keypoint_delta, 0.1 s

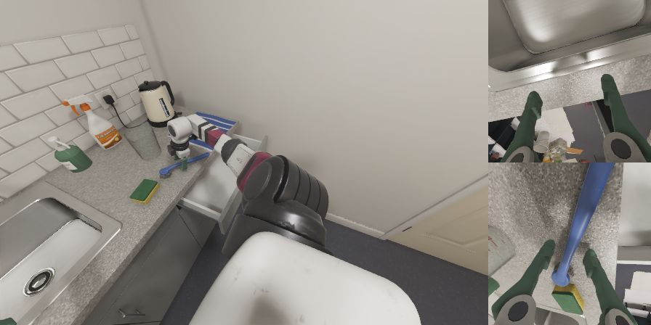R -290 543 508, -27 96 9, 61 25 -76, 50. L -554 514 -70, 0 100 0, 40 0 92, 100. Camera 1492, 0 73 68, 100 0 0

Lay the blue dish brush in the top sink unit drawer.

R499503500505503494495499506 L500500500
